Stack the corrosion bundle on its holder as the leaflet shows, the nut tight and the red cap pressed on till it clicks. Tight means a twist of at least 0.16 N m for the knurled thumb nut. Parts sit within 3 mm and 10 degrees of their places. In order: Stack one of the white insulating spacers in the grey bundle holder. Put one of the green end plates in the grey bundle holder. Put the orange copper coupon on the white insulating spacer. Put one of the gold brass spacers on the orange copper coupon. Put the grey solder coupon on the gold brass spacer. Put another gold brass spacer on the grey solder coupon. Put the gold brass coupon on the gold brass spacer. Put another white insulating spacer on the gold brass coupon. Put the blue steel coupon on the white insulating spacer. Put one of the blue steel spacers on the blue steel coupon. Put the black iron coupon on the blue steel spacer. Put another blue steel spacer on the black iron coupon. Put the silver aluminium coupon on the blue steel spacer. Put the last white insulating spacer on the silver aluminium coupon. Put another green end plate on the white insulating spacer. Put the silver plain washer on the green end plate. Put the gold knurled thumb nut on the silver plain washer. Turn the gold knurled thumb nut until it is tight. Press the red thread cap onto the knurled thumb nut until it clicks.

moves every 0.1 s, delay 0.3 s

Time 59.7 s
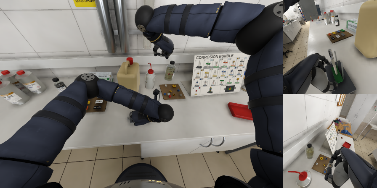C547 R529559377497593537600500508005t517532606i518560608m506544565r490542558l478541553e569512310 L497624322497592539600500506039t515490624i515416625m506456574r490460566l479461559e452558317

R479527462e491503503 L444497499500499500500e460467494
R480527463 L445497503e452480491
R479526463499499500500e483499501 L446498506e448486488
R479526463e477495498 L445499509e448488483
R479526462e476499500 L446498510e447490479
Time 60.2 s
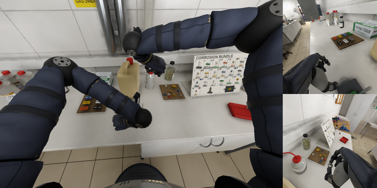C547 R519573358497592538600500508005t517532606i518560608m506544565r490542558l478541553e566512310 L473623317498592540600500507039t515490624i515416625m506456574r490460566l479461559e436541316

R480526462 L447498512e446495474
R481525464 L447497515
R483523469e482521508 L448498517501499500500e450500466
R486519474e488530512 L449498519e449512461
R490513482e493526510 L449500520e452520458
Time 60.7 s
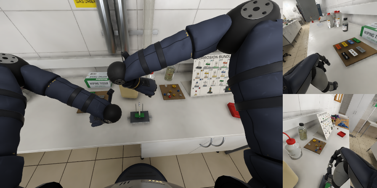C547 R508587337497593538600500509005t517532606i518560608m506544565r490542558l478541553e554512311 L444622322498592540600500507039t515490624i515416625m506456574r490460566l479461559e407535306

R494508488e495516506 L450502520e461520459
R497504494e497508503 L456505519e472521466
L465507517501500501500e480519475
L478509513e491514488
L489510509
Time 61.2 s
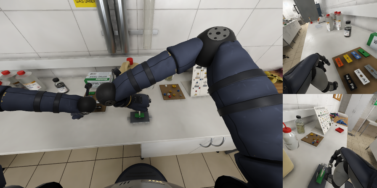C547 R501596324497593537600500509005t517532606i518560608m506544565r490542558l478541553e547524315 L413622333498592540600499508039t515490624i515416625m506456574r490460566l479461559e378543281

L496506505
hold
hold
hold
Rt501502499i501496498
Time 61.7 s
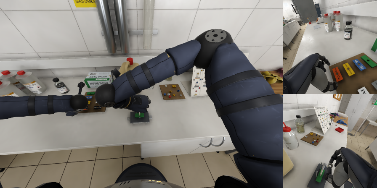C547 R500596324497593537600500509005t517532606i518560608m506544565r490542558l478541553e547524315 L404626338497591541600500508039t515490624i515416625m506456574r490460566l479461559e376547277

hold
hold
R500500505e502505502 L500503504
R499500510e504508503 L500506508
R499501511e504511504 L501508510
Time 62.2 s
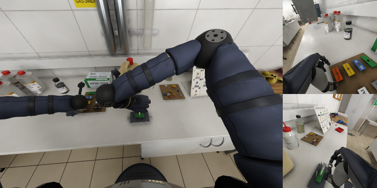C547 R500596324497593537600500509005t518532606i518560608m506544565r490542558l478541553e547524315 L404626338497591541600500508039t515490624i515416625m506456574r490460566l479461559e376547277

R499502510e503511504 L500508508
R499503506e502509503 L500508505
R499502502e502510503 L500508502
R500503500 L500506501500499500500
R500504500 L500504501t500496500i500505500
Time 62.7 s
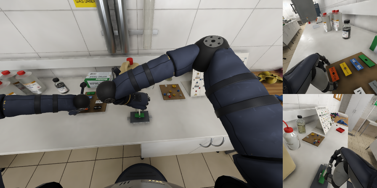C547 R500597328497593537600500509005t518532606i518560608m506544565r490542558l478541553e548529317 L404629342497591541600500508039t515490624i515416625m506456574r490460566l479461559e378548280

R500506500 L500502500i500506500
R500506500 Lt500496500
R500509499 Lt500496500i500505500
R500512499e500515503 Li500505500
R500518500e503524505 Lt500501500i500501500
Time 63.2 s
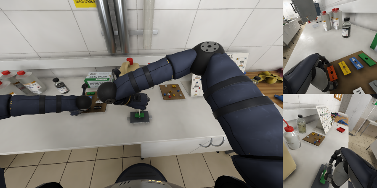C547 R500599329497593537600500509005t518532606i518560608m506544565r490542558l478541553e549532318 L404632343497591541600500508034t515487624i515420625m506456574r490460566l479461559e379549282

R501525501e500526504 Lt500496500i500504500m500500499r500500499l500500499
R501532500e501534504 Lt500493499i500505499m500500497r500500497l500500497
R500536500e501540503 Lt500492499i500506499l501500497
R500536500e502536501 Li501507499m500500497r500500497
R500533500e500532499 Lm500500497r500500497l501499498e500500500
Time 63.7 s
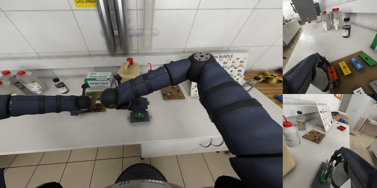C547 R500609329497593537600500509005t518532606i518560608m506544565r490542558l478541553e549545320 L404632343497591541600500508031t515486624i515424625m506456573r490460565l479461559e379549282

R500526500e500527498 Lm500500497l500499498
R500520500e503522498 Lm500500497r500500497
R501514499e501517498
R500508500i500497498 Lm500500498r499499498l500499498
Rt500501500i500499500
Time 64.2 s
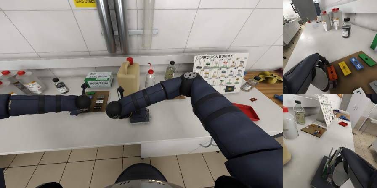C547 R500625329497593537600500508005t518532606i518560608m506544565r490542558l478541553e549560320 L404632343497591541600500508030t515485624i515424625m506456569r490460561l479460555e379549282

Rt500499500i500501500
Rt500497500i500502500
R501500500t500496501i500503499
Rt500495501i500504500
Rt499496500i499506500m500499504r500498503l500500502
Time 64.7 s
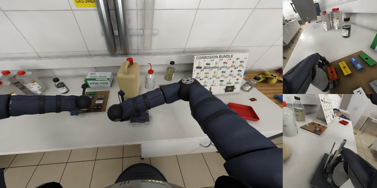C547 R500629329497593537600500509006t518532607i518561608m506544565r490542558l478541553e549564319 L404632343497591541600500508030t515485624i515424625m506456566r490459558l478459553e379549282

Rm500500506r500498505l500500503
Rt499499499m500500506r500500504l500499503
Rm500500504r499500504l500500503
Rm500500503l500500502
Rr500500502l500500502
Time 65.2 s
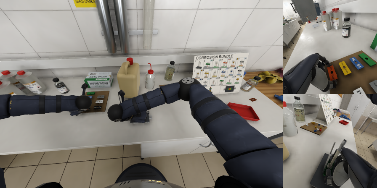C547 R500629329497593537600500509015t518526607i517567608m506544569r490541561l478540555e549564319 L404632343497591541600500508030t515485624i515424625m506456566r490459558l478459553e379549282

Rr500500502
hold
Rr500499501l501500501
R500500499
R500499493l501499501 L500496500
R502498485e498498500 L501491500
R508496480e502489502 L507483498
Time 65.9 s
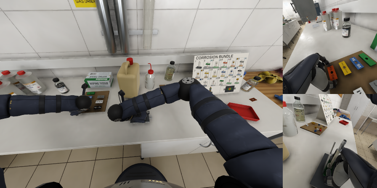C547 R500629329497593537600500509016t517525606i517568608m506544574r490540566l478540559e549564319 L404632343497591541600500508030t515485624i515424625m506456566r490459558l478459553e379549282

R516496480500501500500e504480503 L514476495
R530497486500503500500e513470504 L525471491
R542497494500504500500e522464504 L536470488
R549497504500505500500e534471501 L542472487
R550498512499506500500e542483499 L544474486
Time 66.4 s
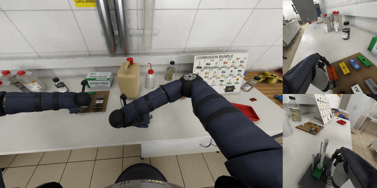C547 R505628321497593538600500508016t517525606i517568608m506544574r490540566l479539560e550560320 L408624341497591541600500508030t515485624i515424625m506456566r490459558l478459553e379546282

R547499519499506500500 L544476485
R543498525500506500500 L545476486e531477527
R540498530500506500500 L546477485e541464528
R538499535500506500500 L546478485e548457525
R535499538500507499500 L547480485e552458520
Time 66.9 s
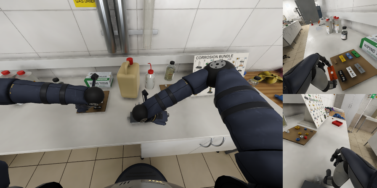C547 R530627326500593538600501498016t517525606i517568608m506544574r490540566l479539560e568547320 L431609334497591541600500508030t515485624i515424625m506456566r490459558l478459553e387541291

R532498540500507499500 L547480486e548473517
R529499541500506500500 L547482487e544490517
R527499543500505500500e515505495 L548485489e544495516
R527501543500505500500 L550488491
R527504541501505500500 L552490492t501493500r500499500
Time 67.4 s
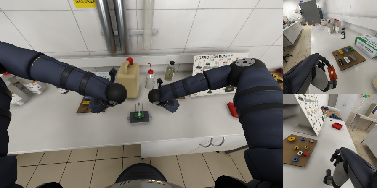C547 R549626347505593537599500486016t517525606i517568608m506544574r490540566l479539560e585543316 L456598326496591541600500508030t515485624i515424625m506456566r490459558l478459553e411522304

R524506536501503500500 L552493494
R518508529500502500500 L551497496
R511509520 L545500499
R505509511 L537503501e534512504
R502505505501500499500 L526504501e522515504
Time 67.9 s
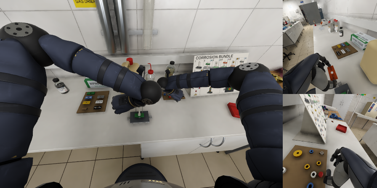C547 R563628368508593536597500478016t517525606i517568608m506544574r490540566l479539560e589546315 L483592322496591540600500509030t515485625i515424625m506456566r490458558l478459553e437520311

L516504501e512515504
L507502501
hold
hold
hold
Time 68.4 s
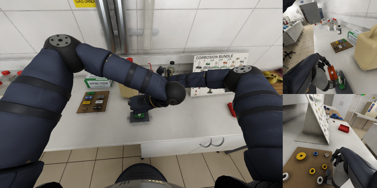C547 R566631373509593536597500477016t517525606i517568608m506544574r490540566l479539560e588549315 L499594322496592540600500509030t515485625i515424625m506456566r490458558l479459553e454527313

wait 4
R500503504 L500500505500500497500
R501506508 L499500511501499494500
R501508509 L498501512501499493500e487497500
R501509508 L498502509501500493500e488494499
R501509505 L499502505500500494500e491493498
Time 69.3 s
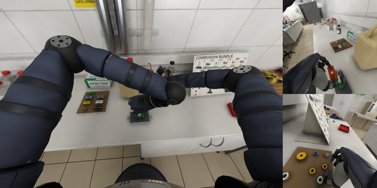C547 R566632373509593537597500477016t517525606i517568608m506544574r490540566l479539560e587549316 L499594323498591541600498508030t515485625i515424625m506456566r490458558l479459553e453527314

R501507502 L500502502500500495500e494493498
R501505501 L500503500e500492497
R500506500t500504501i500496500 L500504500e502494498
R500506500i501495500 L500505501e502498499
Rt500504501i501495500 L500506502
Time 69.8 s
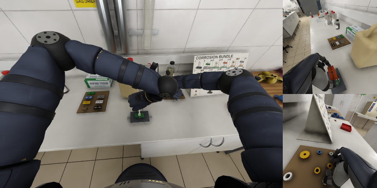C547 R566636377509593537597500477015t517526606i517568608m506544574r490540566l479539560e585553317 L499595327508591542599487509030t515485625i515424625m506456566r490458558l479459553e448525313

Ri501495500 L500508501
Rt499503500i500495500 L500511501
Ri500495500 L500513501
Rt499503500i501495500 L500514501t500494499i500505500
Rt499503501i501495500 L501516501500500501500t500496499i500504500
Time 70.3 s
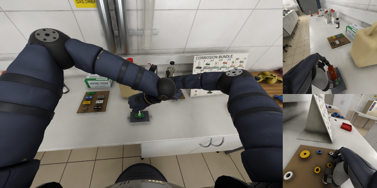C547 R566636377508592537597501477009t519529606i518562608m506544574r490540566l479539560e585553317 L499598327509590542599486509030t516485625i515425625m506456566r490458558l479459553e449524313

R500500501500500500500t499501500i500498499 L500496501500500500500t499497500i499501501m500500509r500502508l500502507
Rt499501499i500497498m500500498r500501498l500500498 L500489500t499498501i499501501
R500501500m500500497r500500497 Lt499498501i499502501
Rm500500497r500500497l500500497 Lt500496500i500505500
Rm500500497r500500497 Lt500495500i501506500
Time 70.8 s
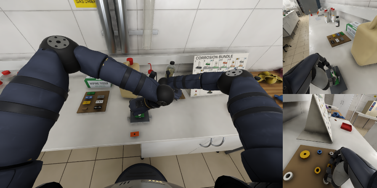C547 R566636377507593537597501477005t518531607i518559609m506544574r490540566l479539560e585553316 L499601327509590542599486509016t515475624i515432625m507457571r490460563l478461557e449526313

Rt500503498i501496497m500500497l500501498 Lt500495500i501506500
Rm500500497r500501497l501501498 Lt500496500i501505500
Rm500500497 Lt500495500i500506500
Rt499502499r500501498l500501498 Lt500495500i500506500
Lt500495500i501506500
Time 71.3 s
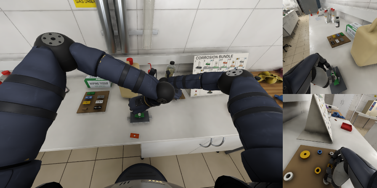C547 R566636377508593537597501477005t519531606i518559608m506544569r490540562l479539556e585553316 L499601327509590542599486509008t515470624i516439626m507456575r490460566l478461560e449526313

Lt500497500i501506500
R500499500500499500500t499501499i500497499r500501499 L500500499t500499499i500501499
R500493501500495500500t500500499i500499500r499500500 L500500495t500506500i499493500
R501488502500491500500t500499500i500501500r500500501 L501499489500501501500t500517500i499480501
R502489501500488500500t500497501i500503500 L502496482500504503500t500523500i499471500
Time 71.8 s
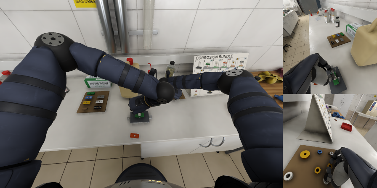C547 R566636377508593537597501477004t519532607i518559608m506544566r490541559l478541553e585553316 L499601327509590542599486509000t515465625i516446626m506456575r490460566l478461560e449526313

R502492500500486500500t500496500i500505500m500500501l500500501 L501495479499507505500i499477499e507502500
R501494501500485500500t499494500i499508500m500500504r500499503 L499494481499511507500i500487498e504510503
R501495502500483500500i499506499m500500506r500498503l500500502 L498494486499512508500i500496499e502513504
R501495502500482500500t499498500m500500505r500498503e519497490 L495494492499509507500e501508502
R501495502500482500500t499500500m500500504r500500502l501498503e522502489 L495494495500506504500e497504501
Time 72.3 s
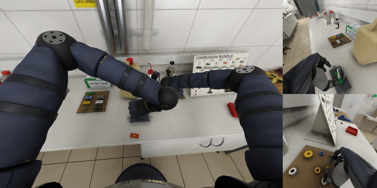C547 R566632378501593538600501494009t519529607i518562608m506544566r490542560l478541554e590548314 L499600320508591541599490503033t515486625i515421627m506456575r490460566l478461560e451525313

R501495502500483500500r500500502l501498503 L497496498500503502500
R501496501501484500500r500500502l501499503
R501496502501484500500r500500502l500500502
R501496502500484500500
R501496501500483500500
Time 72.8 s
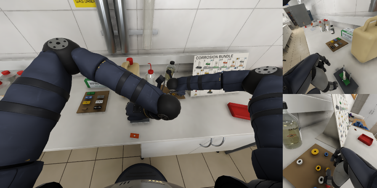C547 R566629379489593536596501527015t517525607i517568608m506544574r490540564l479539557e600546310 L497597316505592539599500488038t515489624i515417626m506456575r490460566l478461560e451529314

R502496501500483500500
R502496502500483500500e517501487
R501496502500483500500e518506486
R501496502500483500500
R501495503500483500500
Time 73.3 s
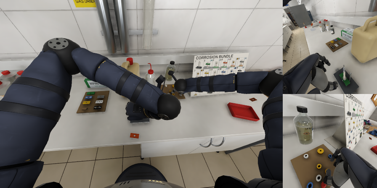C547 R567627379479593531583500555015t517525607i517568608m506544574r490540566l479539559e608544304 L497597316504592539599500489038t515489624i515417626m506456575r490460566l478461560e451529314

R501495503500484500500
R501496502500484500500e511503490
R501496502500484501500e512507489
R501496503500484501500e508502492
R501495503501483500500
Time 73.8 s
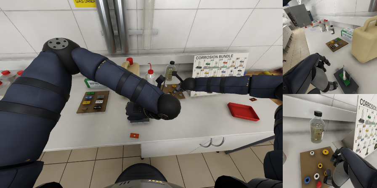C547 R567625381471593523562500579015t517525607i517568608m506544574r490540566l479539559e615544298 L497597316504592539599500489038t515489624i515417626m506456575r490460566l478461560e451529314

R501494503500482500500e505497494
R501495503500483500500e504502496
R500494503500485500500e503503497
R501494503500487500500e502503498
R501494504500489500500
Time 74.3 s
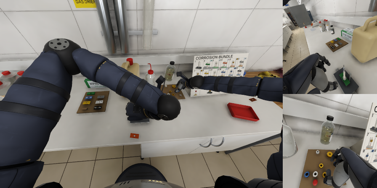C547 R567623382465593512534500594015t517525607i517568608m506544574r490540566l479539559e620545293 L497597316504592539599500489038t515489624i515417626m506456575r490460566l478461560e451529314

R500496503
R499498501501498500500
hold
R500500499500500500500
hold
